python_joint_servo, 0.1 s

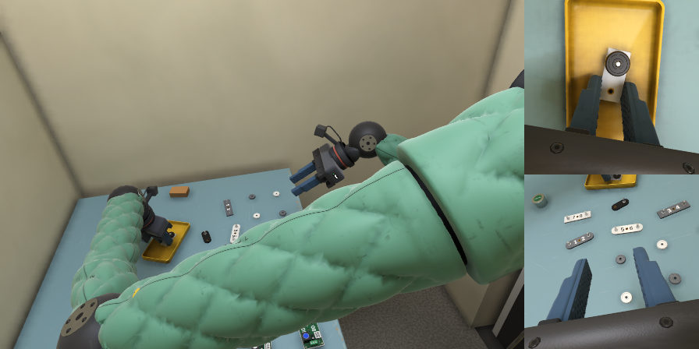R joints 24 -4 -51 97 40 -62 156, 599 390 185, 13 82 -55, 99 -16 -1, 42. L joints 7 64 -19 75 82 -60 132, 665 769 20, 27 -20 -94, -59 -81 0, 21. Torso joints 858. Camera -134 554 778, 80 -9 -59, -18 -98 -9
right.servo_j([0.411, -0.076, -0.897, 1.697, 0.696, -1.087, 2.716])
right.gripper.move(0.042)
left.servo_j([0.125, 1.122, -0.324, 1.311, 1.430, -1.053, 2.310])
left.gripper.move(0.021)
torso.move(0.858)

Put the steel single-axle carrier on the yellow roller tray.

left.servo_j([0.123, 1.124, -0.323, 1.311, 1.433, -1.054, 2.308])
left.gripper.move(0.032)
